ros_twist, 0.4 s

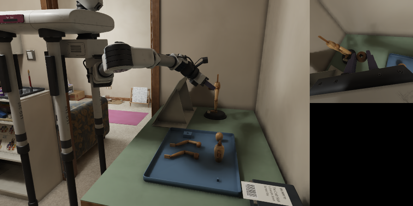R 763 168 239, 66 49 -57, 49 -85 -17, 29. Base. Camera 786 -991 477, -25 93 -28, 96 26 -1

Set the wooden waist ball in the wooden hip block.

twist: {linear: {x: 0.010, y: 0.228, z: 0.075}, angular: {x: -0.11, y: -0.16, z: 0.34}}
gripper: {position: 0.000}
cmd_vel: {linear: {x: 0.000, y: 0.000}, angular: {z: 0.000}}
